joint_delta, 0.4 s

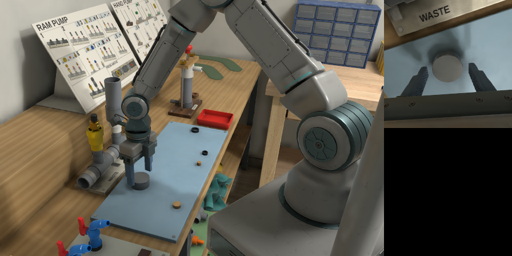R joints -2 48 23 109 -36 30 29, 513 162 830, 0 0 -100, 35 -94 0, 72. Torso joints 564. Base. Camera -204 589 1433, 67 -57 -48, -64 -77 4

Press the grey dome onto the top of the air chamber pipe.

R484526478495488474511500
